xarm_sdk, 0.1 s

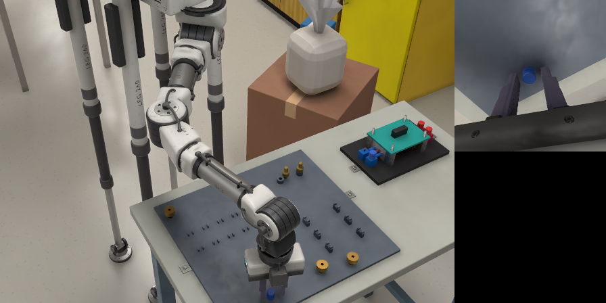R 813 -331 24, 0 0 -100, 57 82 0, 30. Base. Camera 1258 -885 1038, -54 52 -66, 70 72 0
arm.set_servo_cartesian([812.6, -331.2, 24.4, -179.9, 0.0, 145.3])
arm.set_gripper_position(235)
base.move(0.0, 0.0, 0.0)

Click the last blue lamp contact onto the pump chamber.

arm.set_servo_cartesian([812.5, -331.2, 19.8, -179.9, 0.0, 145.3])
arm.set_gripper_position(3)
base.move(-0.1, 0.0, 0.0)
